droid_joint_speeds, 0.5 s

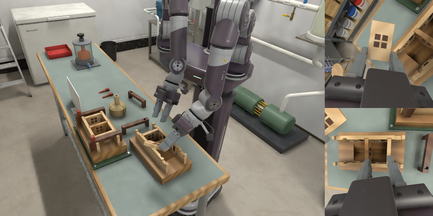R joints -47 21 40 96 100 -19 -55, 402 76 172, 46 2 -89, -2 -100 -4, 36. L joints 15 33 23 114 -49 -36 -42, 503 208 173, 61 -30 -74, -79 -29 -54, 49. Torso joints 836. Base. Camera 982 615 782, -60 -55 -58, -69 72 3

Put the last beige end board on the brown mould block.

[0.06, -0.30, 0.10, -0.02, -0.62, 0.58, -0.30, 0.62, 0.44, -0.27, 0.16, 0.16, -0.53, -0.32, -1.01, 0.59, 0.000, 0.000, 0.000, 0.000]
